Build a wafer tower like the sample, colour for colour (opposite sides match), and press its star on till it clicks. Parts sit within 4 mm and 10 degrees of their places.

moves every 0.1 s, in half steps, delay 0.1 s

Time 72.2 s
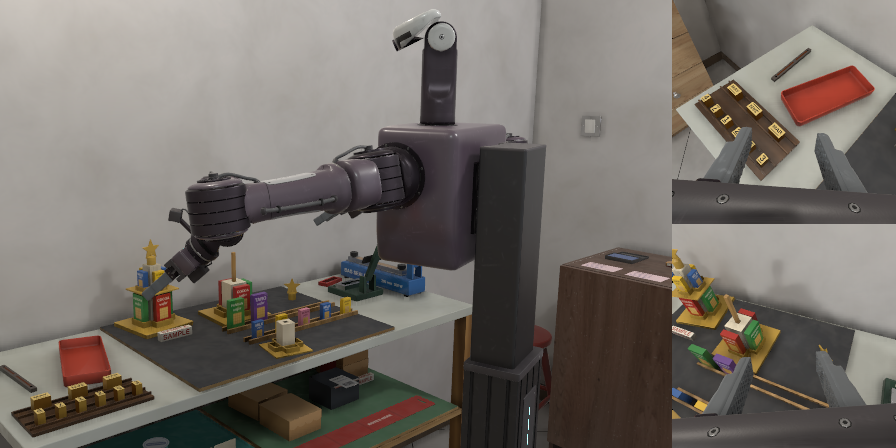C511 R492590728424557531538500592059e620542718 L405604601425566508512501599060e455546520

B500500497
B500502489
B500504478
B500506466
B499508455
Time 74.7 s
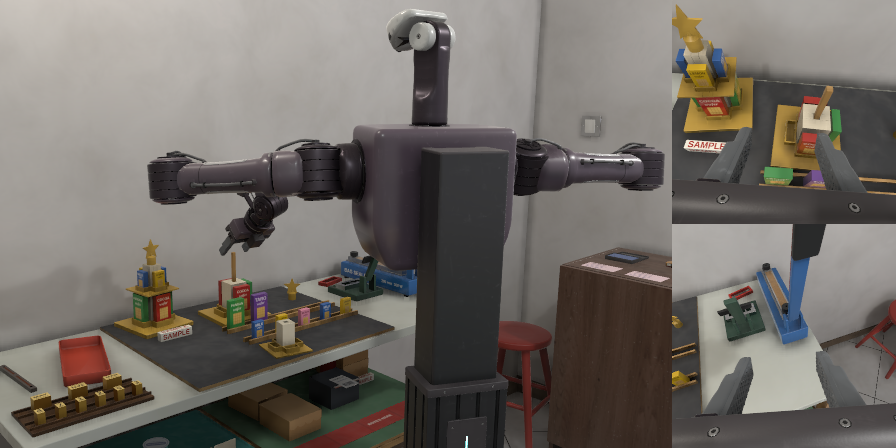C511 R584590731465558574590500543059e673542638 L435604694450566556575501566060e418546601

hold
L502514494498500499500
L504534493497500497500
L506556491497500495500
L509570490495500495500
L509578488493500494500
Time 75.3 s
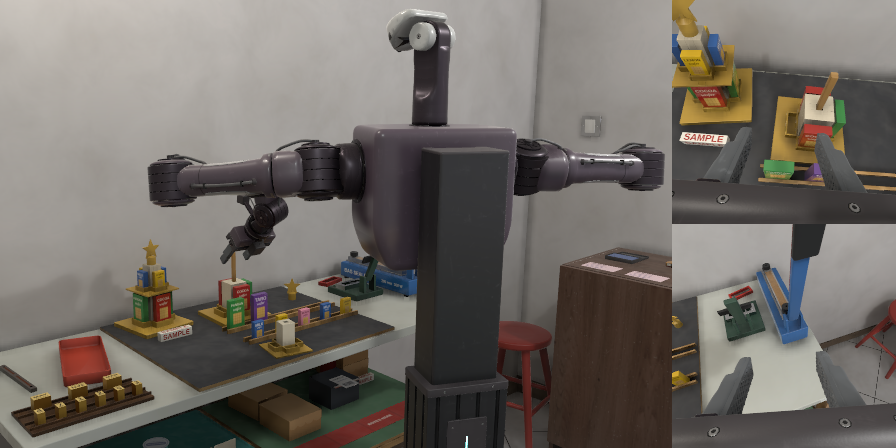C511 R584590731465558574590500543059e673542638 L436616693452569554575501566060e418549601

L509576488495500495500
L507560489495500495500
L506540491
L503518495
hold
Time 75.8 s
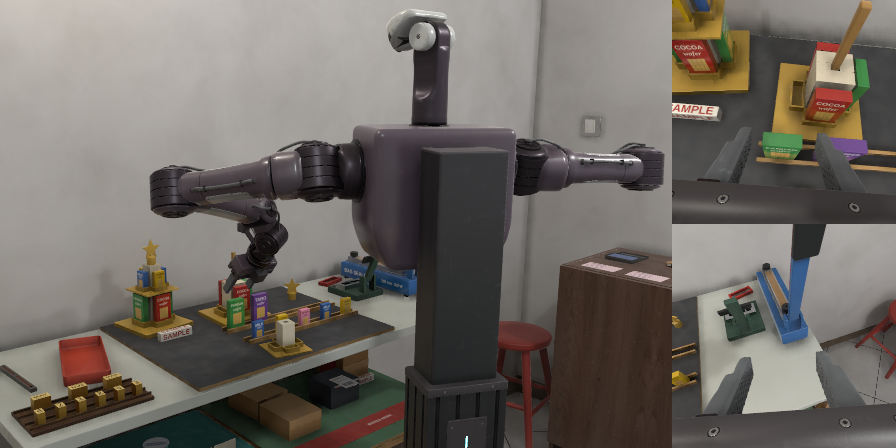C511 R584590731465558574590500543059e673542638 L438631691454573551575500566060e419552601

L501498498
hold
L500502500501500498497
L497516505501500498496
L492532506500500500500
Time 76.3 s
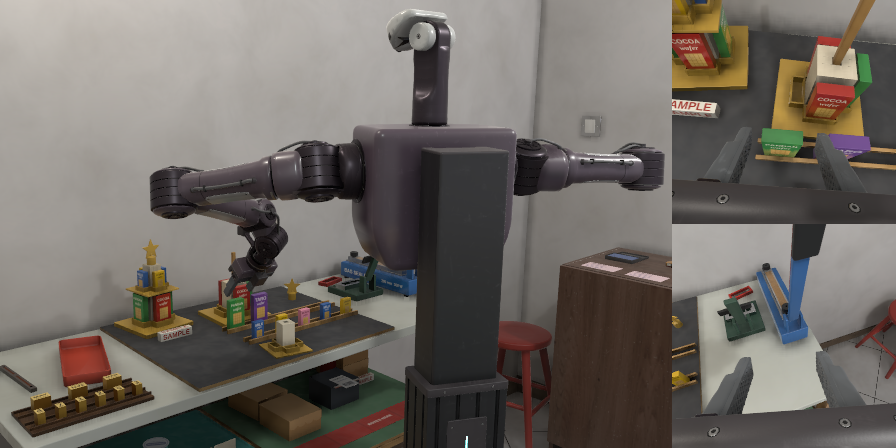C511 R584590731465557574590500543059e673542638 L438632691455573551575500566060e419553601

L492536508
L492532506
L495522505500500500497
L495516503
L498508501500500500497
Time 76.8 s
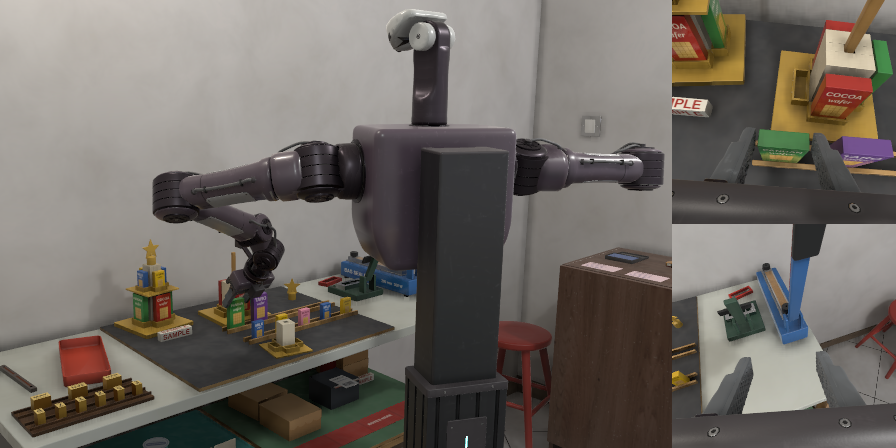C511 R584590731465558574590500543059e673542638 L435641694455573551575500566050e420555602

L500504500
L501500498500500500497
hold
L501498498502500501497
hold
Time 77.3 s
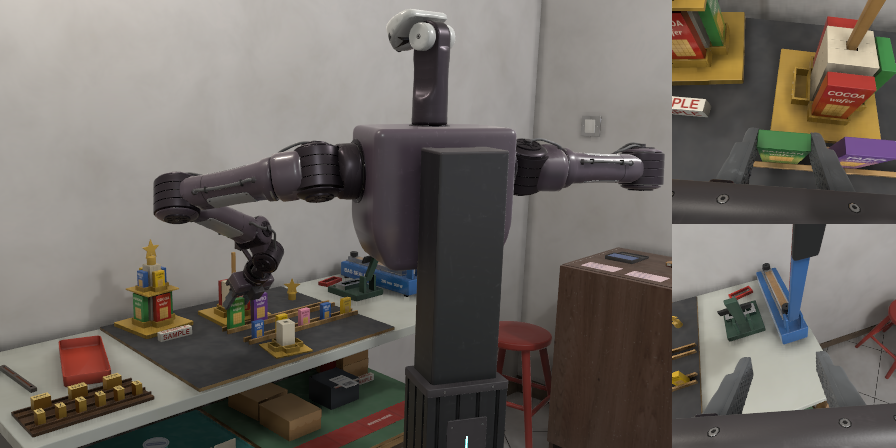C511 R584590731465558574590500543059e673542638 L436641694454573551575500566045e420555603

hold
L499478498e498490501
L499458498500502500500e497482497
L498456501500508500500
L496466507500516500500
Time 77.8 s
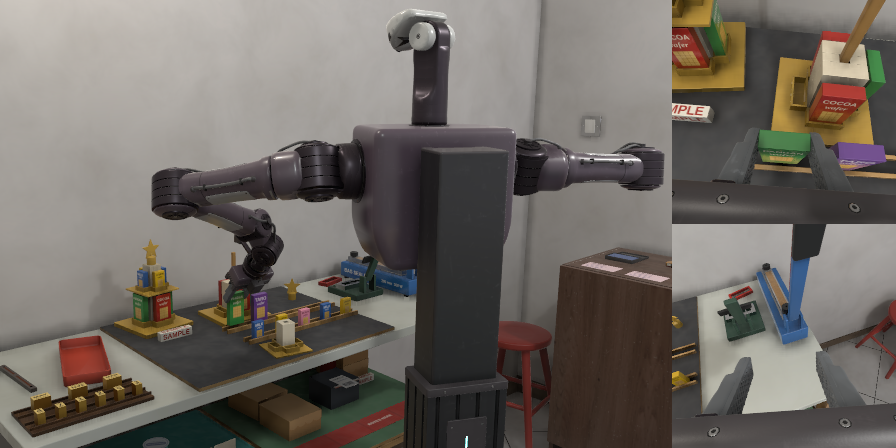C511 R584590731465557574590500543059e673542638 L435634694456573552577500564045e419552601

L491478512500524500500
L488490513500532500500
L488496515500536500500
L487494517501538498500
L488496515501538498500
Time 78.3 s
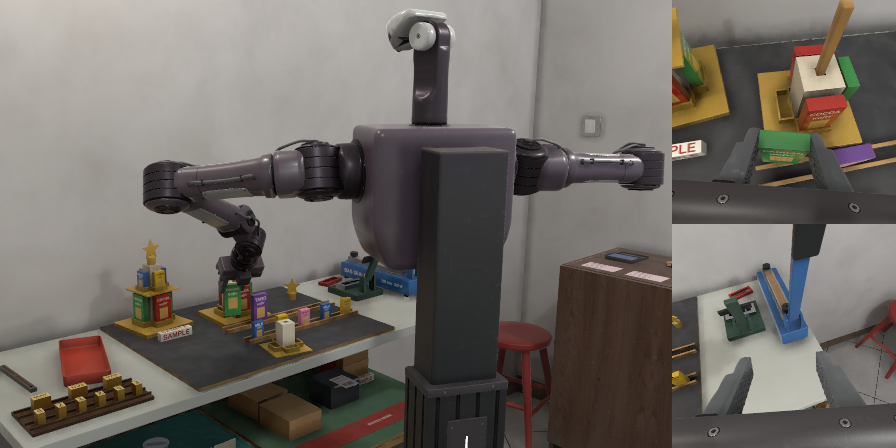C511 R584590731465558574590500543059e673542638 L432631699476573564594500535045e417548592

L488496513502536501500
L488496513502536501500
L488496513500536500500
L488494513500536500500
L491496512500536500500
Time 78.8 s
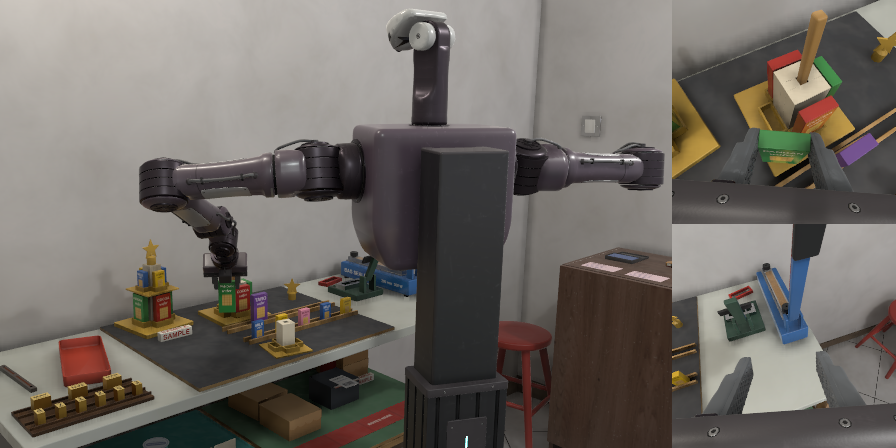C511 R584590731465558574590500543059e673542638 L428631703499573568600500501045e417546588

L489496511500536500500
L491496512502536501500
L491496512502536501500
L489496511500536500500
L489494511500536500500
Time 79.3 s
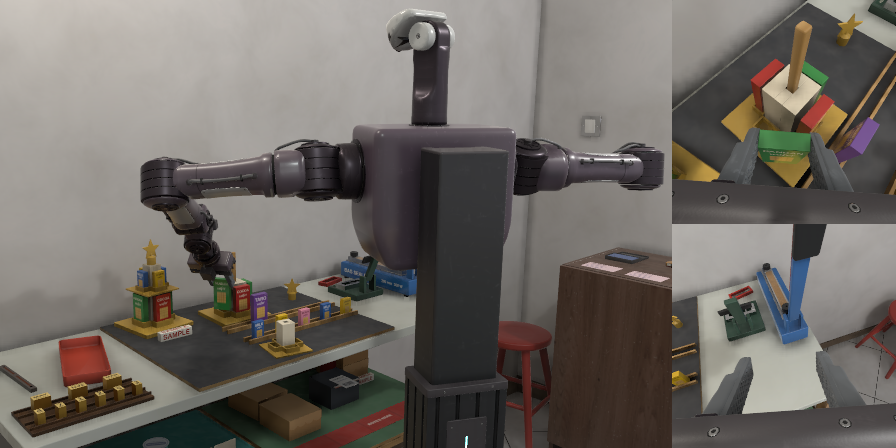C511 R584590731465558574590500543059e673542638 L425630707520573565595500470045e417547592

L489496510500536500500
L491496510500536500500
L492498508500536500500
L494498509499536502500
L496500507499536502500
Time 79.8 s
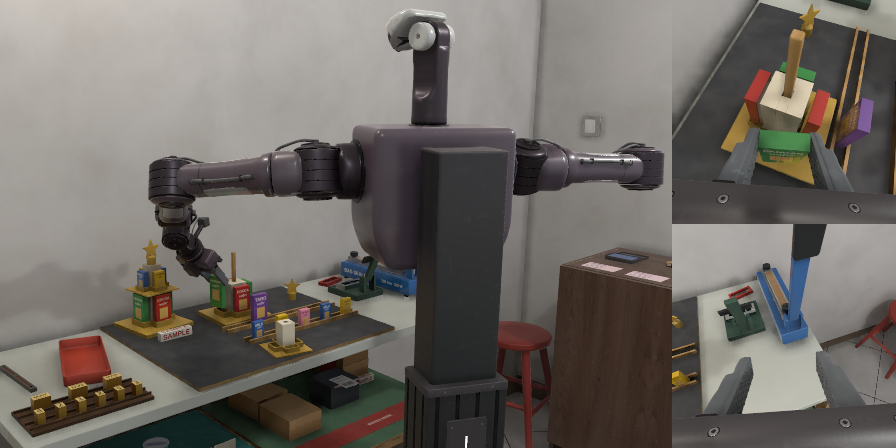C511 R584590731465558574590500543059e673542638 L422630710543573553577500436045e419547605

L500498508500534500500
L502500509500530500500
L509506519500518500500
L517512527
L514508516
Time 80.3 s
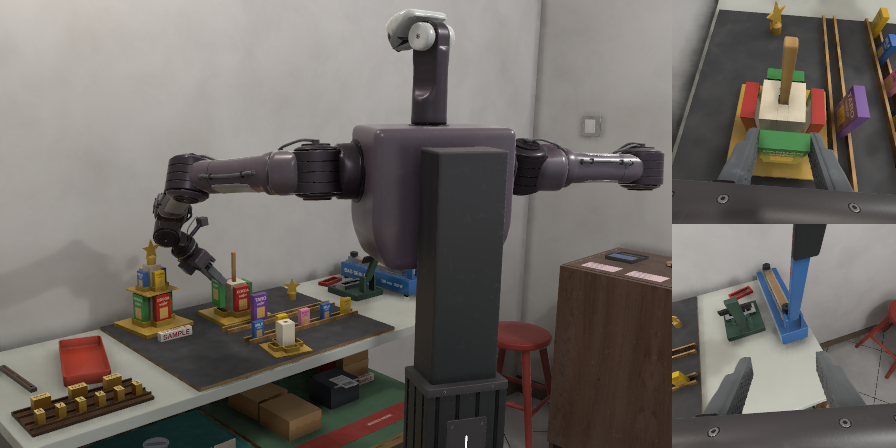C511 R584590731465558574590500543059e673542637 L425632715553573544564500423045e424548620

L505500503
hold
hold
L501504498
L502510499
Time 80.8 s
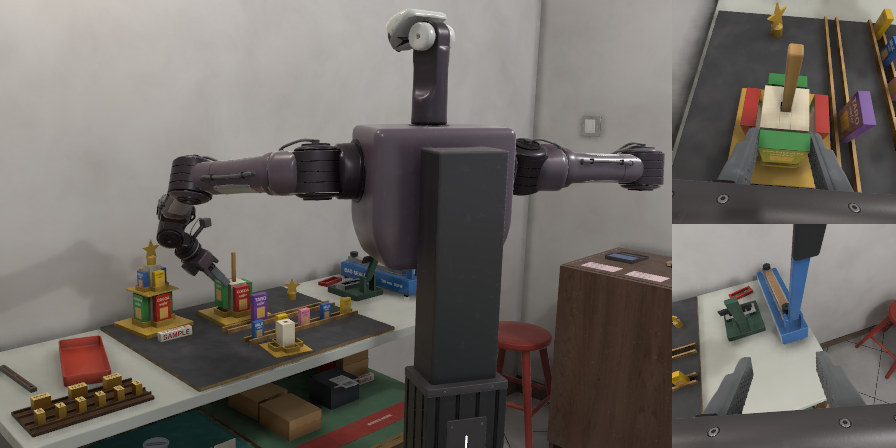C511 R584590731465557574590500543059e673542637 L425633716552573544564500424045e425548621

L503516497
L503520497
L501520496
L501516498
L501508498
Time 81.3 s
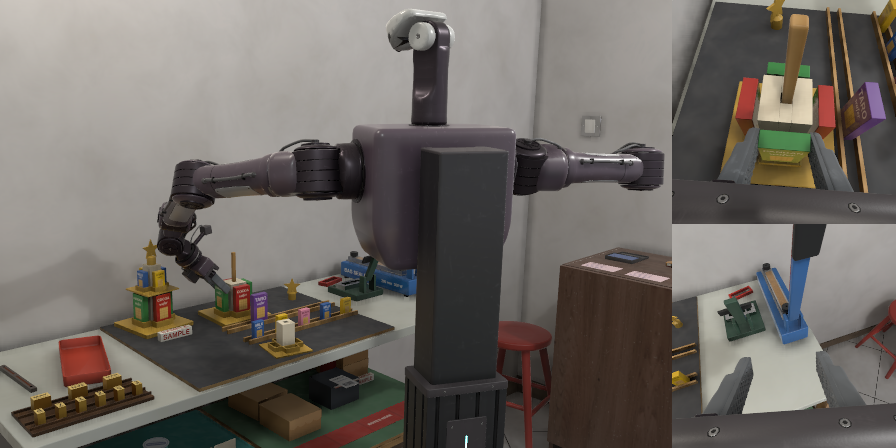C511 R584590731465558574590500543059e673542637 L425638716552573544564500424045e426551622

hold
hold
L501498496500502500514
hold
hold
hold
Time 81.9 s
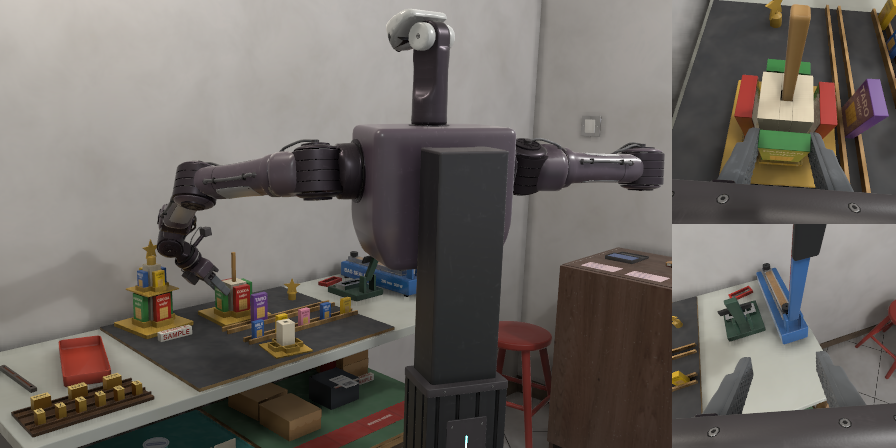C511 R584590731465558574590500543059e673542637 L425638715553573544564500423057e426551623

L502498499
hold
hold
hold
hold
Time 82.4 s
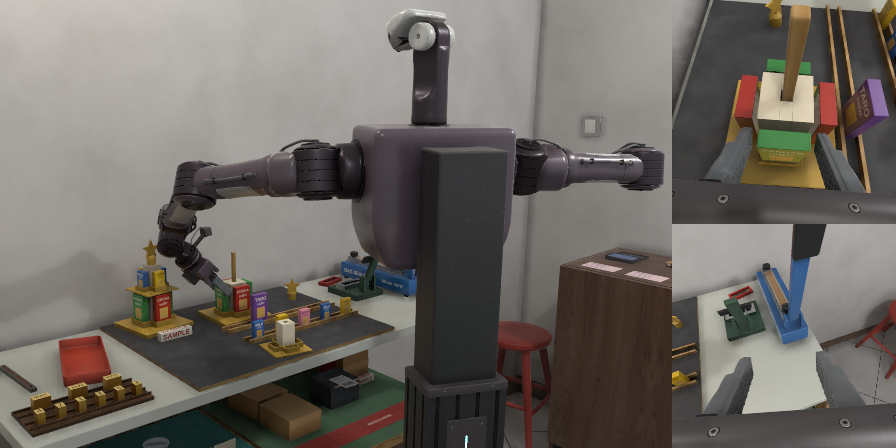C511 R584590731465558574590500543059e673542637 L425638715553573544564500423059e426551623

hold
L494480490
L489460480500500500497
L507452458502502499500
L534454437503504495500
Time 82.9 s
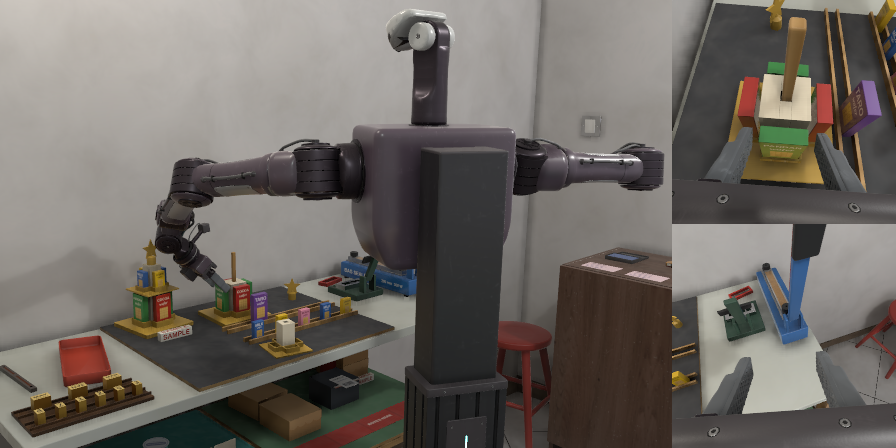C511 R584590731465558574590500543059e673542637 L424632711553573544563500423059e422547616

L554460423504506493500
L567468419504508493497
L573474420504508493500
L573482420504508493497
L572496418504506493500
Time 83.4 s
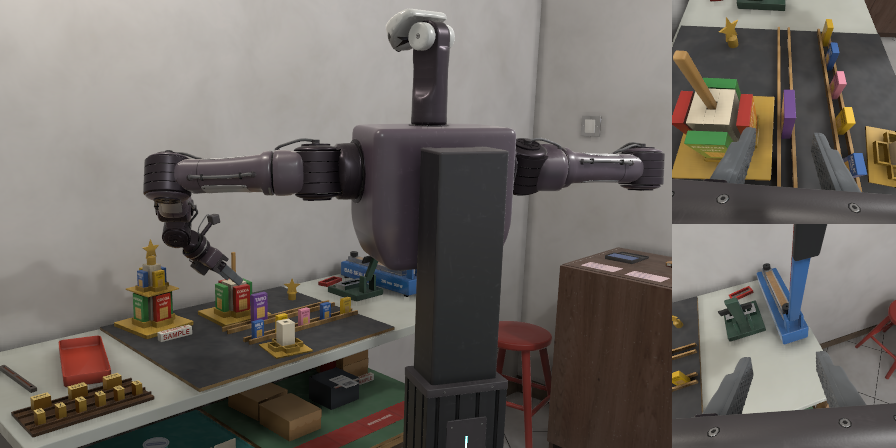C511 R584590731465557574590500543059e673542638 L442623690560567543559500419050e417543590

L572510418504506493500
L569522419505508491500
L567532421505508491500
L566538423504506493500
L563538428503506495500
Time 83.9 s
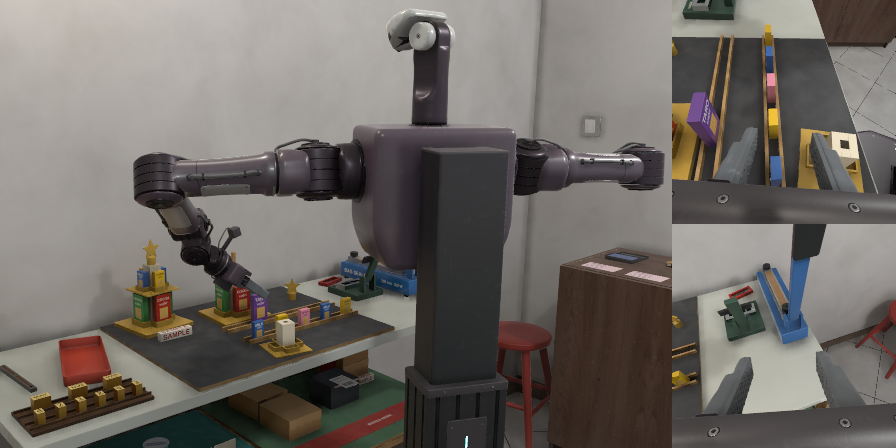C511 R584590731465558574590500543059e673542638 L461630668567561542554500416050e418543574

L551530441503506495500
L536520458503504497500
L518510478
L506502491
hold
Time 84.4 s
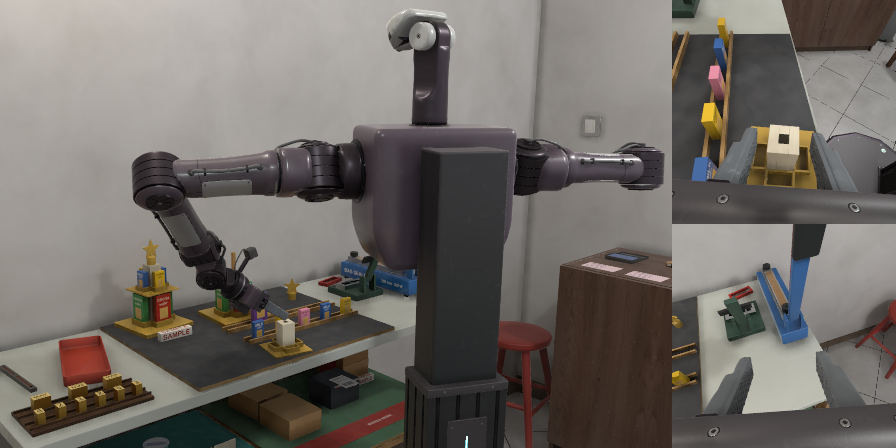C511 R584590731465558574590500543059e673542638 L469635658569559541551500414050e419542571

hold
L507518504500500500497
L514534508500500500496
L518538509
L514532508
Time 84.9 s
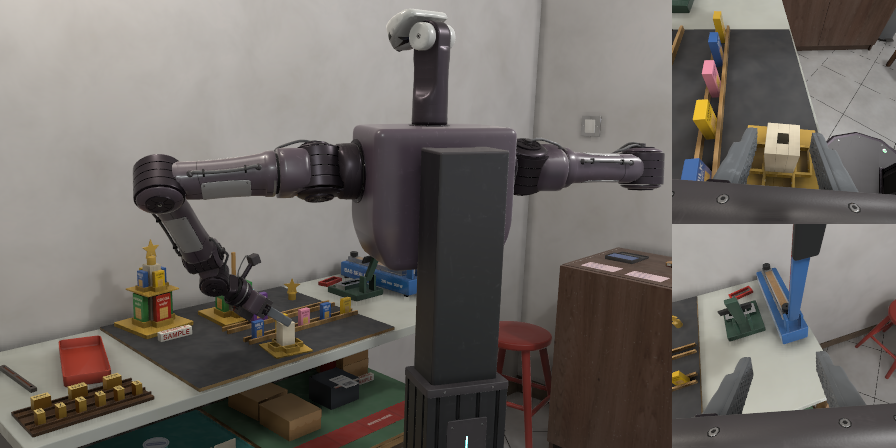C511 R584590731465558574590500543059e673542638 L472642660570559541551500414046e418545576

L511524505500500500497
L508516502
L506508502500500500497
L504504499
L501502498500500500497
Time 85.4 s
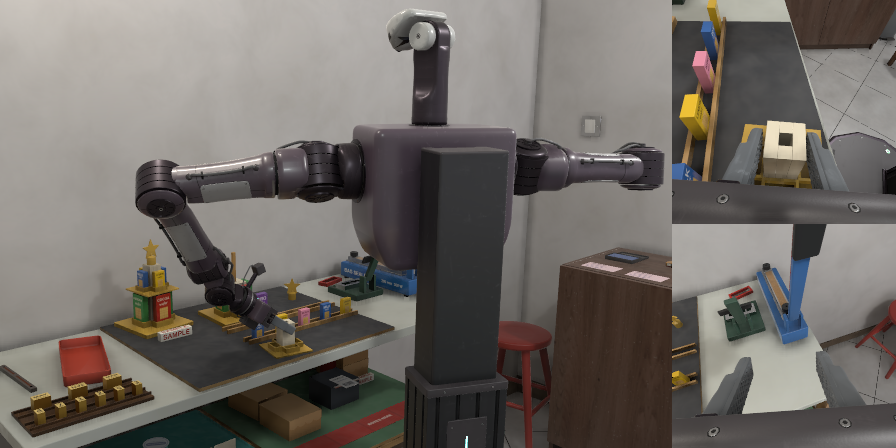C511 R584590731465558574590500543059e673542638 L474646661570559541551499414040e417547580

hold
L501498498502500501497
hold
L501498498500500500497
L501496498
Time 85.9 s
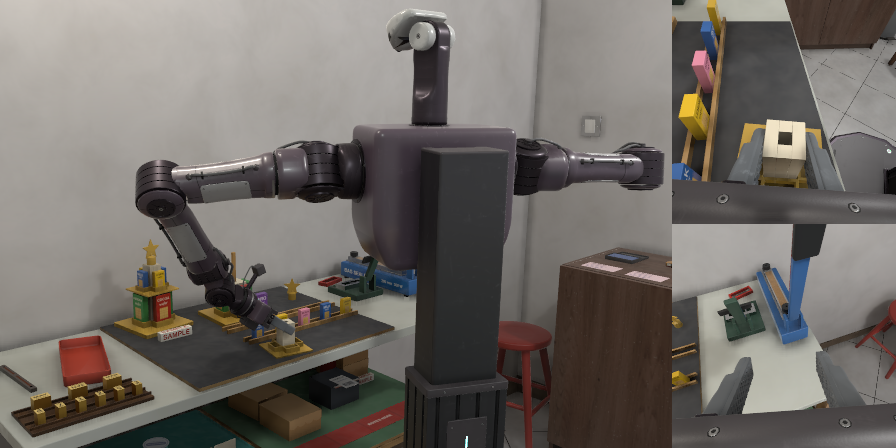C511 R584590731465558574590500543059e673542638 L473646661570559541551500414033e418547580

L500478500
L499456502
L493436511500498500500
L483422524500496500500
L471424546500494500500
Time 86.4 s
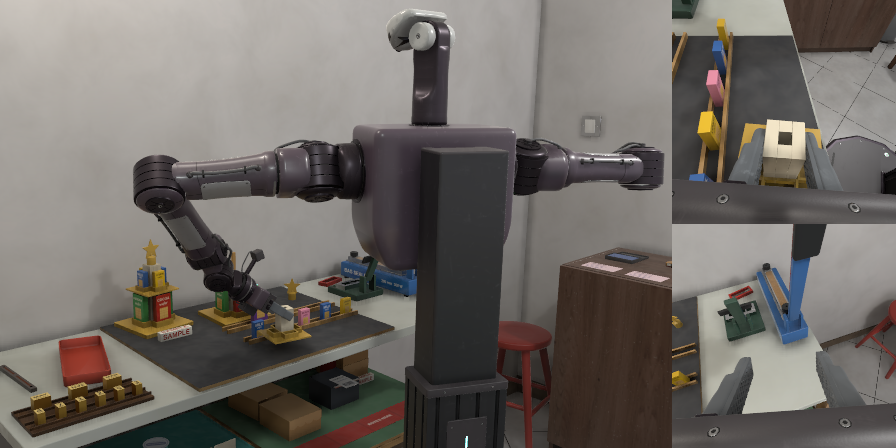C511 R584590731465557574590500543059e673542638 L470631665569559543553500415033e418543574

L460434564500494500500
L454438570500494500500
L454440572500494500500
L454440570500494500500
L455438569502494501500
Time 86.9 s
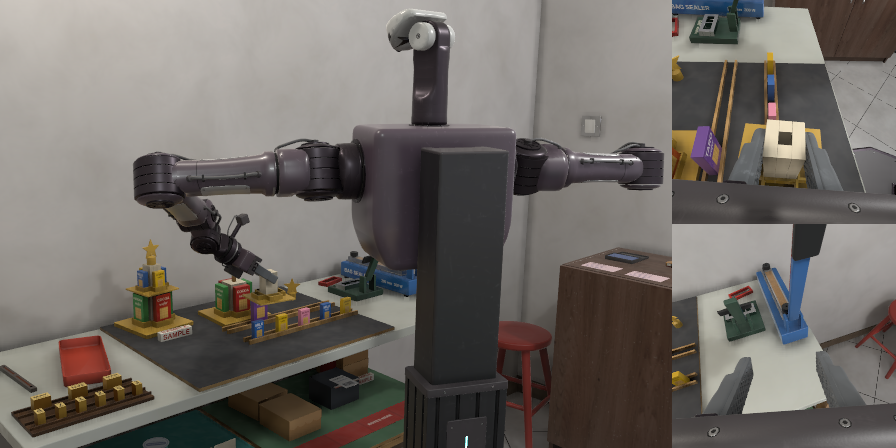C511 R584590731465558574590500543059e673542638 L457614685566559547558499419033e417543579

L454438570502494501500
L454440570500494500500
L454440570500492500500e500490554
L454442570500492500500e498486560
L457454569e507488568
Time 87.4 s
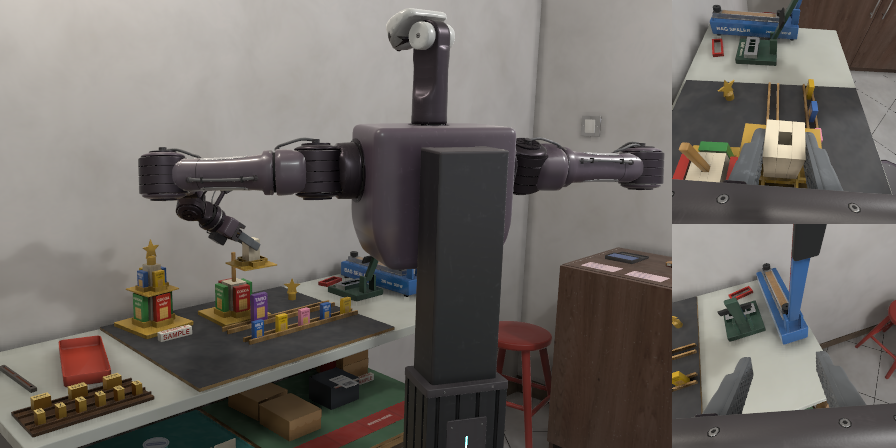C511 R584590731465558574590500543059e673541638 L444598706563559551563499422033e417541593

L458468565502496501500
L461486560
L465502555
L469512546
L476510535
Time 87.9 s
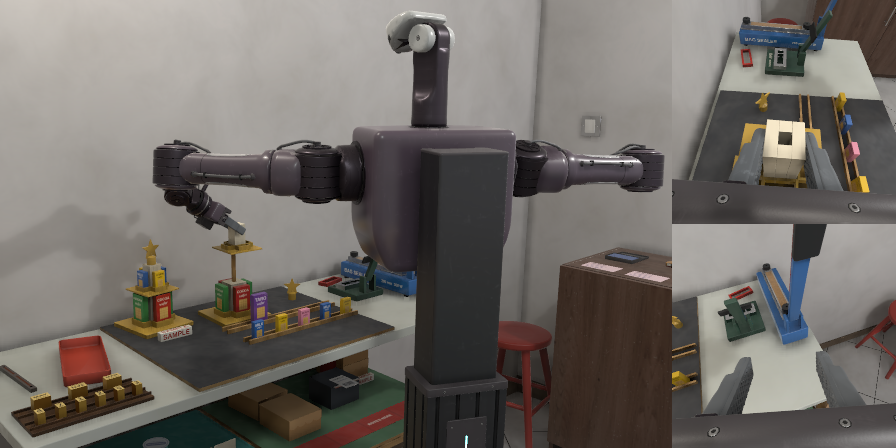C511 R584590731465558574590500543059e673543638 L434597721563558552564500423033e420540611

L487504517
L497500503
hold
hold
hold
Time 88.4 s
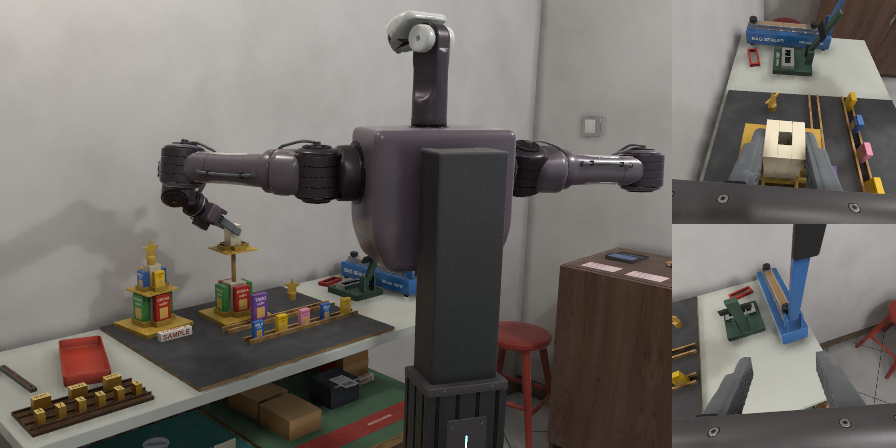C511 R584590731465557574590500543059e673543637 L433598723562558552564500423033e421540614

hold
L501504498
L501508496
L503514497
L503516497
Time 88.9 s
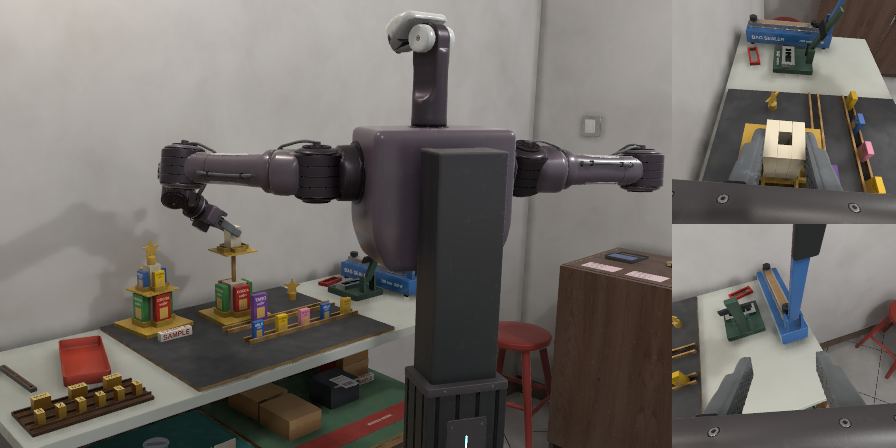C511 R584590731465558574590500543059e673543637 L433600723562558552564500423033e421541614

L501510498
hold
hold
L501518498
L501540498
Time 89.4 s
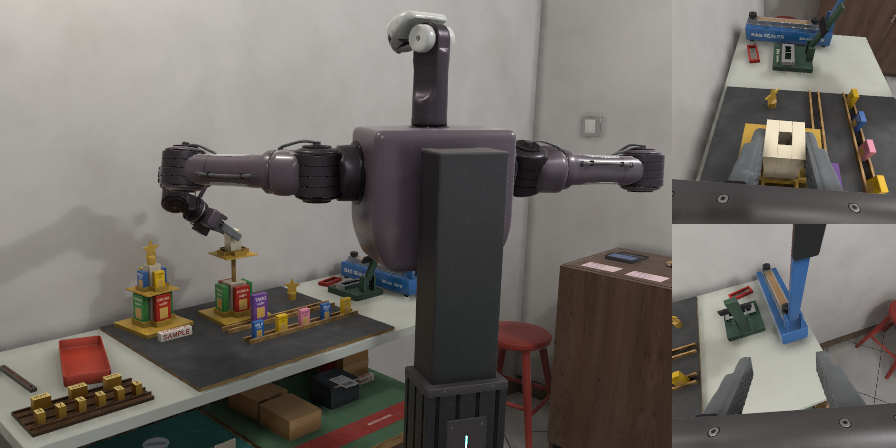C511 R584590731465557574590500543059e673543638 L433603723563558552564500423033e422542615

L501554498
L501556498
L501550498
L501540496
L501532496
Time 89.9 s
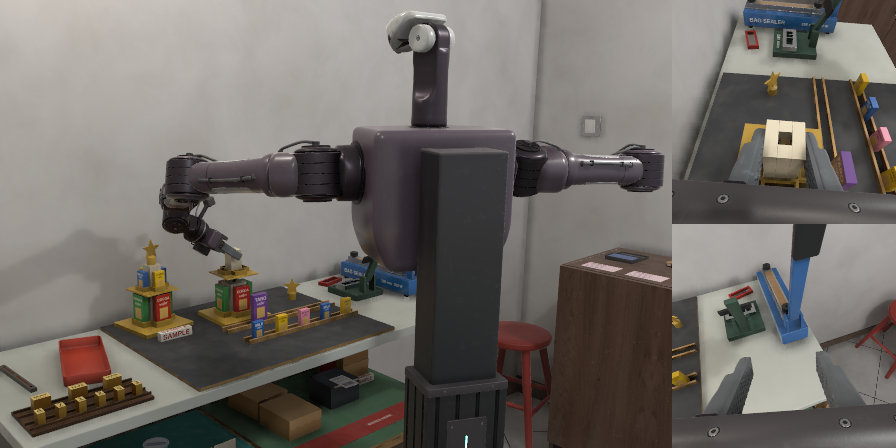C511 R584590731465558574590500543059e673543638 L433618723563558552564500423033e423548617

L501524498
L501512498
hold
L501500496
hold
L501500498500500500514
